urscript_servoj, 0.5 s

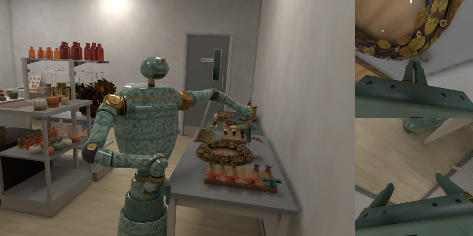R joints 54 40 -71 100 91 -105 89, 433 -194 29, 0 0 -100, 0 100 0, 110. L joints 65 105 -97 64 148 -64 -47, 211 753 129, 25 -4 -97, 14 99 0, 6. Torso joints 372. Base. Camera 1323 -789 683, -77 60 -22, 61 79 4
servoj([0.9488, 0.6918, -1.2450, 1.7536, 1.5887, -1.8254, 1.5614]) # right
rq_move(0) # right
servoj([1.1396, 1.8377, -1.7001, 1.1216, 2.5826, -1.1125, -0.8244]) # left
rq_move(241) # left
set_torso([0.372])
set_base([0.000, 0.000, 0.0000])

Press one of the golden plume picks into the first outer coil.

servoj([1.1440, 1.8119, -1.7519, 1.0937, 2.6041, -1.0708, -0.8588]) # left
rq_move(245) # left
set_base([0.000, 0.000, 0.0003])
